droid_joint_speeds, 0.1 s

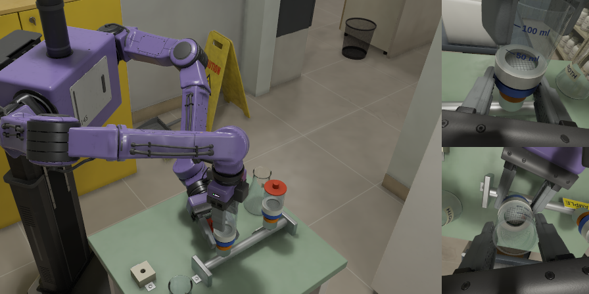R joints 125 35 50 80 93 93 -162, 582 -238 177, 1 0 -100, 23 97 0, 52. L joints 100 -9 53 77 -13 35 120, 579 -235 97, 64 -70 -31, -73 -68 1, 52. Torso joints 753. Base. Camera 744 -953 955, -19 76 -62, 96 28 4

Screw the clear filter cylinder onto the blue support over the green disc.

[0.00, -0.01, 0.00, 0.00, 0.00, 0.00, 0.59, 0.51, 0.00, 0.00, 0.00, 0.00, 0.00, 0.00, 0.00, 0.55, 0.000, 0.000, 0.000, 0.00]
